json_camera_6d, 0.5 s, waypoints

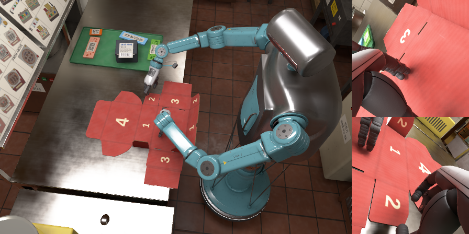R -131 -135 1550, -9 62 78, -53 63 -56, 27, tips 15 17 111, 16 75 111, 6 44 73. L -68 39 1454, -25 52 82, -14 82 -56, 96, tips 15 12 123, 21 -106 124, 4 -106 125. Base. Camera 2115, 4 -54 -84
{"right": {"position": [-0.131, -0.135, 1.550], "rotation": [0.842, 0.468, -0.268, -0.531, 0.634, -0.563], "gripper": 0.027, "thumb": [0.015, 0.017, 0.111], "index": [0.016, 0.075, 0.111], "middle": [0.006, 0.044, 0.073]}, "left": {"position": [-0.068, 0.039, 1.454], "rotation": [0.959, 0.252, 0.130, -0.139, 0.818, -0.558], "gripper": 0.096, "thumb": [0.015, 0.012, 0.123], "index": [0.021, -0.106, 0.124], "middle": [0.004, -0.106, 0.125]}, "base": [0.000, 0.000, 0.000]}

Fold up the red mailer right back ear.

{"right": {"position": [-0.133, -0.137, 1.553], "rotation": [0.835, 0.481, -0.266, -0.541, 0.631, -0.557], "gripper": 0.034, "thumb": [0.015, 0.013, 0.109], "index": [0.015, 0.081, 0.110], "middle": [0.006, 0.044, 0.074]}, "left": {"position": [-0.069, 0.049, 1.468], "rotation": [0.958, 0.253, 0.133, -0.139, 0.819, -0.557], "gripper": 0.096, "thumb": [0.015, 0.012, 0.123], "index": [0.022, -0.106, 0.124], "middle": [0.004, -0.107, 0.125]}, "base": [0.000, 0.000, 0.000]}
